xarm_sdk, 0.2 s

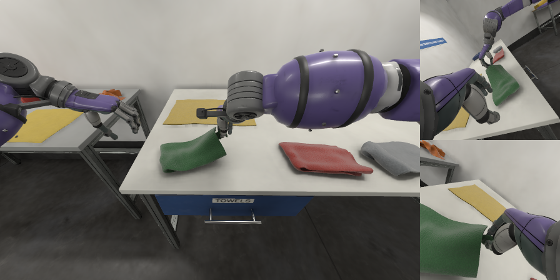R 581 -41 886, 12 2 -99, 99 6 12, 2, tips 15 42 122, 21 58 125, 4 58 125, -12 53 122. L 540 255 923, 6 -25 -97, -21 94 -26, 50, tips 15 -14 124, 21 -79 125, 4 -79 125, -13 -80 122. Base. Head 0 40. Camera 208 0 1173, 76 0 -65, 0 -100 0
right.set_servo_cartesian([580.8, -40.6, 886.3, 173.2, -0.5, 93.5])
right.set_gripper_position(14)
right.move_thumb(14.9, 41.5, 122.4)
right.move_index(20.7, 58.3, 125.2)
right.move_middle(4.3, 57.8, 124.9)
right.move_ring(-12.4, 53.0, 121.8)
left.set_servo_cartesian([540.2, 255.0, 922.9, -164.8, 0.2, -167.4])
left.set_gripper_position(439)
left.move_thumb(14.6, -14.5, 124.4)
left.move_index(21.1, -78.8, 125.4)
left.move_middle(3.9, -79.3, 125.4)
left.move_ring(-12.7, -80.0, 121.8)
base.move(0.0, 0.0, 0.0)
head.move(0.1, 40.2)

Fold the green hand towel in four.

right.set_servo_cartesian([588.7, -42.4, 911.3, 170.2, -0.7, 96.7])
right.set_gripper_position(0)
right.move_thumb(16.6, 53.7, 117.8)
right.move_index(20.3, 48.5, 121.8)
right.move_middle(4.5, 52.9, 122.7)
right.move_ring(-12.4, 53.4, 121.8)
left.set_servo_cartesian([536.6, 257.0, 930.3, -163.6, 0.4, -161.7])
left.set_gripper_position(447)
left.move_thumb(14.8, -13.8, 124.4)
left.move_index(21.1, -79.0, 125.4)
left.move_middle(3.9, -79.8, 125.4)
left.move_ring(-12.6, -80.3, 121.8)
base.move(0.0, -0.1, 0.0)
